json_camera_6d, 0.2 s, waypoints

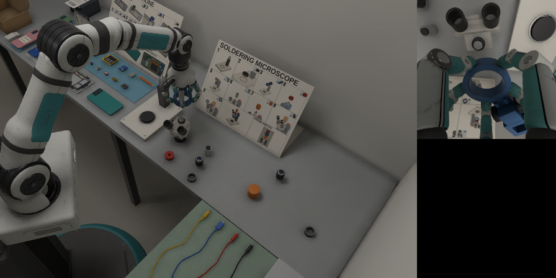R -96 -155 1382, -1 62 78, -2 -78 62, 63, tips 0 -38 145, 37 -12 146, 24 32 146, -24 32 146, -37 -11 146. Base. Camera 1930, 2 -62 -79
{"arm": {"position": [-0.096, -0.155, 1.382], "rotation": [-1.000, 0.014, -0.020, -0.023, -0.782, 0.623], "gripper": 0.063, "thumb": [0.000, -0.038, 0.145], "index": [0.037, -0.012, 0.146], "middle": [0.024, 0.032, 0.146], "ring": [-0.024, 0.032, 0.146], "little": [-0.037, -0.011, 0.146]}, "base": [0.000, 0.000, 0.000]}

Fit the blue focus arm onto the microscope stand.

{"arm": {"position": [-0.152, -0.185, 1.369], "rotation": [-0.965, -0.216, 0.149, 0.262, -0.757, 0.599], "gripper": 0.048, "thumb": [0.000, -0.005, 0.128], "index": [-0.007, 0.002, 0.118], "middle": [-0.005, -0.007, 0.116], "ring": [0.004, -0.006, 0.117], "little": [0.007, 0.003, 0.117]}, "base": [0.000, 0.000, 0.000]}
